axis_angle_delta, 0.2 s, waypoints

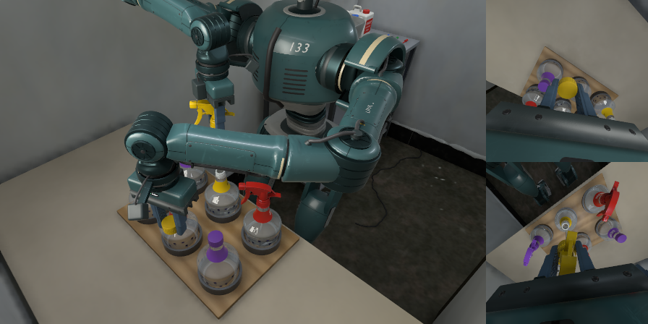R 324 -9 321, 1 -1 -100, 33 94 0, 32. L 548 106 250, 0 0 -100, 35 -94 0, 32. Base. Camera 730 486 748, -53 -54 -65, -70 71 -1

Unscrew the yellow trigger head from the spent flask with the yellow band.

right position: 0.0 0.0 -0.1; rotation: -0.69 0.17 0.70 0.1; gripper: 0.0
left position: 0.0 0.0 0.0; gripper: 0.0
base: 0.0 0.0 0.0
